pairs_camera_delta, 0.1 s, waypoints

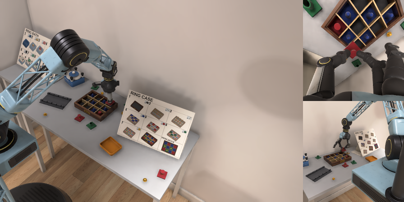R -282 -19 1613, -10 66 74, -18 -75 64, 16, tips 0 -21 176, 30 98 175, 0 19 178, -30 101 173. Camera 1987, 11 -75 -65

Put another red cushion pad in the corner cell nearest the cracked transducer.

position x=-1 y=-6 z=+22 rotation rx=+0.1 ry=+0.4 rz=+0.7 grip=-14 thumb thumb_x=+0 thumb_y=+10 thumb_z=-3 index index_x=+0 index_y=+0 index_z=+0 middle middle_x=+0 middle_y=-13 middle_z=-5 ring ring_x=+0 ring_y=-5 ring_z=+2
